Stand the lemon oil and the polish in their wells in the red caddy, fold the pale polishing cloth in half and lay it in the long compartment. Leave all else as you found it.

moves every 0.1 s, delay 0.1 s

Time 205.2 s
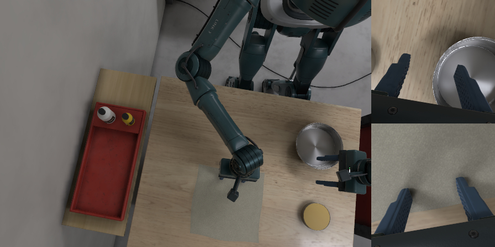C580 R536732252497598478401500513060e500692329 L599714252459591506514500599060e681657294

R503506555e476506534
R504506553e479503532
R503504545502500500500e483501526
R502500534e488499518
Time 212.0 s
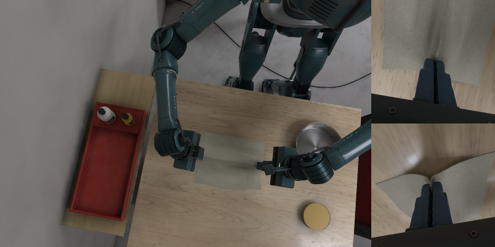C580 R510720263540591491521500598002e486685341 L557720256459591507516500599002e641660295

R500455505 L502456504
R501468512e491485504 L503468512
R502487519e487490517 L503486520
R502511527e484496530 L504510526
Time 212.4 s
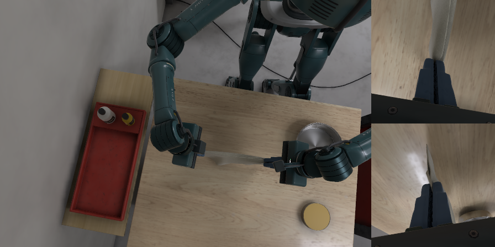C580 R510704267540591491521501598002e482679343 L558704259459591506516500599002e646653293

R503528531 L505527530e519505496
R504534533e492503521 L505534532e516508498
R504534533e488497537 L505534532
R504534533e487488538 L505534532
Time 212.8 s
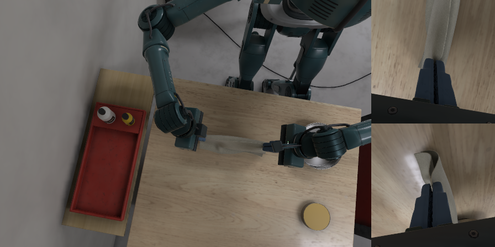C580 R512715280540591492521500598002e476679359 L560715272459591506516500599002e653656292

R504531532 L505531531
R503526528 L504527528
R503522525 L504522524
R502517520 L504517519
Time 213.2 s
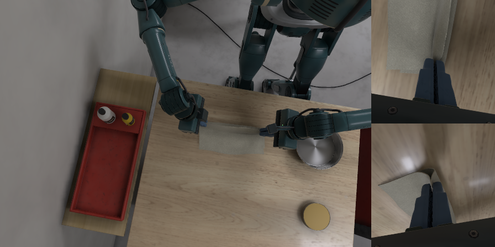C580 R514727293540591491521500598002e472672371 L561727285459591507516500599002e656660292

R501513515 L503512514
R500509508 L501506507
hold
hold
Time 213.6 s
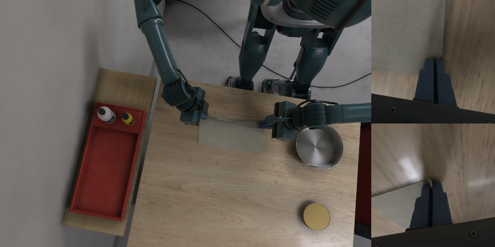C580 R514730298540591491521501598002e472669374 L562730290459591506516500599002e657661292

R499503504501500500528 L501502504500500499528
R500502507 L502501508
R500502510 L502499511
R501499511 L501493511
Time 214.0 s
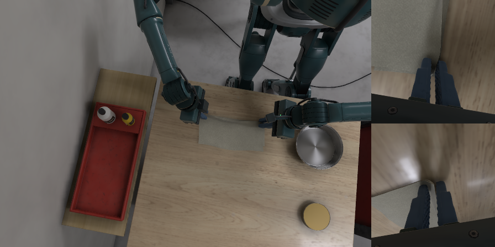C580 R514730300540591491521500598020e471665375 L563731292460591506516500599017e657660292

R501489509 L501480507
R501478505 L503467501
R500468501 L513462498
R500464500 L524462497
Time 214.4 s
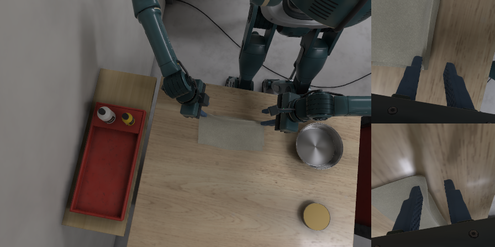C580 R515724303540591492521500598030e470656377 L564720294460591506516500599030e661653292

R500470500 L532464495
R500478500 L536465494
R500488500 L537466495
R500496500 L535468495
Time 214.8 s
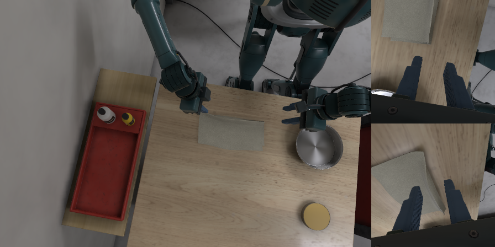C580 R515711303540591491521500598030e470651378 L578704292460591506516500599030e677645294

L529474496
L521482497
L511490498
L503497500500500500500
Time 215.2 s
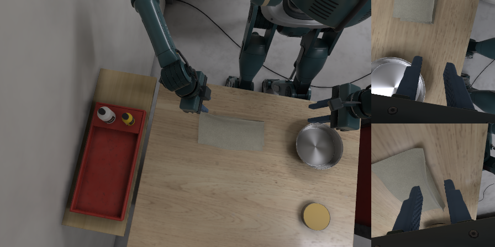C580 R515711303540591491521500598030e470651378 L590694291460591506516500599030e687642297

hold
hold
hold
B499498507
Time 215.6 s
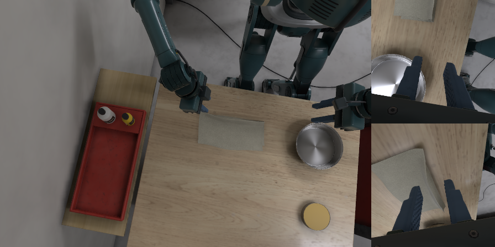C580 R515711303540591492521500598030e470651378 L590693291460591506516500599030e687642297

B498495521
B497492536
B496490549
B495487559
